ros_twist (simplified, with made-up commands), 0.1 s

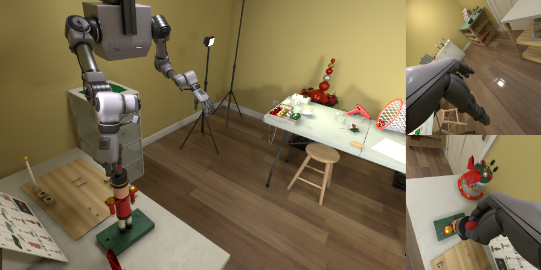R 640 -368 355, -24 24 -94, 67 -66 -34, 19, tips 15 29 124, 22 62 125, 5 64 125, -12 43 56, -28 40 51. L 306 344 240, 10 12 -99, -99 6 -9, 96, tips 15 12 123, 26 -105 124, 5 -106 125, -16 -106 122, -40 -102 103. Base. Camera 1290 -635 898, -60 61 -51, 68 73 7

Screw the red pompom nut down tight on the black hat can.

right_twist: {linear: {x: -0.005, y: 0.008, z: -0.009}, angular: {x: -0.01, y: -0.01, z: -0.21}}
right_gripper: {position: 0.005}
right_thumb: {thumb_x: 0.000, thumb_y: 0.000, thumb_z: 0.000}
right_index: {index_x: 0.000, index_y: 0.000, index_z: 0.000}
right_middle: {middle_x: 0.000, middle_y: 0.000, middle_z: 0.000}
right_ring: {ring_x: 0.000, ring_y: 0.000, ring_z: 0.000}
right_little: {little_x: 0.000, little_y: 0.000, little_z: 0.000}
left_twist: {linear: {x: 0.000, y: 0.000, z: 0.000}, angular: {x: 0.00, y: 0.00, z: 0.00}}
left_gripper: {position: 0.096}
left_thumb: {thumb_x: 0.000, thumb_y: 0.000, thumb_z: 0.000}
left_index: {index_x: 0.000, index_y: 0.000, index_z: 0.000}
left_middle: {middle_x: 0.000, middle_y: 0.000, middle_z: 0.000}
left_ring: {ring_x: 0.000, ring_y: 0.000, ring_z: 0.000}
left_little: {little_x: 0.000, little_y: 0.000, little_z: 0.000}
cmd_vel: {linear: {x: 0.000, y: 0.000}, angular: {z: 0.00}}
